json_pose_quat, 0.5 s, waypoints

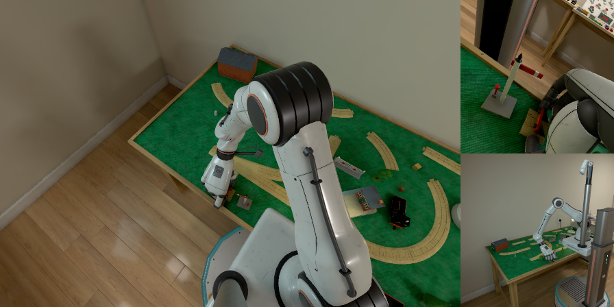R 190 347 743, 2 -14 -99, -99 -13 0, 27, tips 24 32 155, 24 99 157, 9 62 95, -14 58 85, -30 57 77. Base. Head 35 63. Camera -8 195 1597, 37 26 -89, 58 -82 0
{"arm": {"position": [0.190, 0.347, 0.743], "rotation": [0.048, 0.749, -0.658, 0.054], "gripper": 0.027, "thumb": [0.024, 0.032, 0.155], "index": [0.024, 0.099, 0.157], "middle": [0.009, 0.062, 0.095], "ring": [-0.014, 0.058, 0.085], "little": [-0.030, 0.057, 0.077]}, "base": [0.000, 0.000, 0.000], "head": [0.613, 1.099]}

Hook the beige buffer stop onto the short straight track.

{"arm": {"position": [0.189, 0.346, 0.749], "rotation": [0.047, 0.749, -0.658, 0.055], "gripper": 0.012, "thumb": [0.025, 0.042, 0.152], "index": [0.026, 0.088, 0.153], "middle": [0.009, 0.064, 0.089], "ring": [-0.015, 0.060, 0.080], "little": [-0.030, 0.059, 0.073]}}
